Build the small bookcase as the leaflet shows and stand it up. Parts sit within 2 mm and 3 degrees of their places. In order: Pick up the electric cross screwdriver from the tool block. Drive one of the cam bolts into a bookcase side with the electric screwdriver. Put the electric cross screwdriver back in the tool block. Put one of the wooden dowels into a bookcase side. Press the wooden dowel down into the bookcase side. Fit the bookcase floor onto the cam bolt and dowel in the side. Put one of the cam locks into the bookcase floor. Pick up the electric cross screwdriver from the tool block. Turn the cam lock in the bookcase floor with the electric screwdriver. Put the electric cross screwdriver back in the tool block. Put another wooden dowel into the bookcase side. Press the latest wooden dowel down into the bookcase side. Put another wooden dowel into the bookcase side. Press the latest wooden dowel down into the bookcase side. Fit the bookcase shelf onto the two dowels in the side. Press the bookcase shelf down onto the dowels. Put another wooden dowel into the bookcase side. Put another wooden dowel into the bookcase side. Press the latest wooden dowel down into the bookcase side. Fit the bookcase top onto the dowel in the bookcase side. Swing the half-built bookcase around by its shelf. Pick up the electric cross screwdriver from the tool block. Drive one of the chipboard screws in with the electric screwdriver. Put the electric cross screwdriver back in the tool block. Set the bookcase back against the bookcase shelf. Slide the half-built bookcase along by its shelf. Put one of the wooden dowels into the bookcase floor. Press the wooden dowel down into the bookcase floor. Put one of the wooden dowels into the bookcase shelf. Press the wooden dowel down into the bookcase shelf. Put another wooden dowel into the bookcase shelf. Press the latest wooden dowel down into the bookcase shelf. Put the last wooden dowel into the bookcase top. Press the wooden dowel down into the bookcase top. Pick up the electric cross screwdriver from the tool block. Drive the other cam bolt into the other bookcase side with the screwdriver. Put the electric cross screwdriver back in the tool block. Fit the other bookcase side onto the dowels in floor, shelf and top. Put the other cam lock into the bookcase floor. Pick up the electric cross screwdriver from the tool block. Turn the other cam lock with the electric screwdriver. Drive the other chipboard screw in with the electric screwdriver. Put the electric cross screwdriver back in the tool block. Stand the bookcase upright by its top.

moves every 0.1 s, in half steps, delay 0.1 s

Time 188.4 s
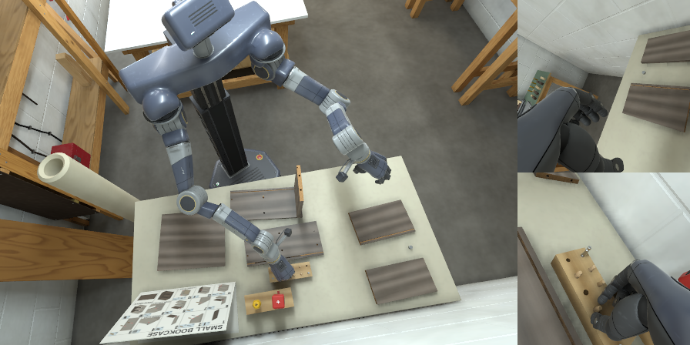C566 R509798268500600499563499422002t515534625i516559626m507543574r490540566l479539559e424729326 L584725341508598516411500546062t515492624i521415626m504415625r488414621l473412609e561714413

Rt500505500i501493499
Rt500503499i500495498
Rt500507497i501491497m500500498r500500498l500500498
Rt501507497i501492497m500500497r500500497l501500497
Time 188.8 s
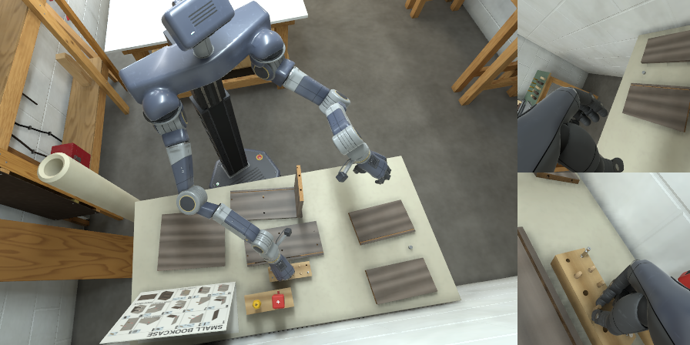C566 R509798269500600500563500422000t515536625i516555626m507543574r490540566l479539559e424729326 L584725342508598516411500546062t515492624i521415626m504415625r488414621l473412609e561714413

Rt501506498i501494498m500500497
Rt501507498i501493498m500500497r500500497l501501497
Rt501506498i501494498m500500497r500500497
Rt501507498m500500497
